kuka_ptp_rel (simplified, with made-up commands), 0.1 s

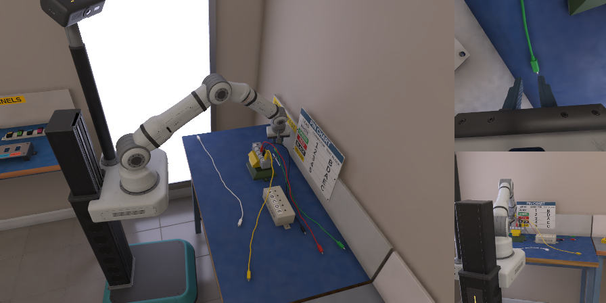R joints -16 55 74 22 38 -82, 736 252 59, 18 29 -94, -98 15 -14, 24. Torso joints 568. Base. Camera 274 -946 1047, 12 75 -64, 99 -15 2

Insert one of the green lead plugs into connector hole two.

PTP_REL {A1 0.01, A2 0.47, A3 0.10, A4 0.42, A5 -0.38, A6 -0.95}
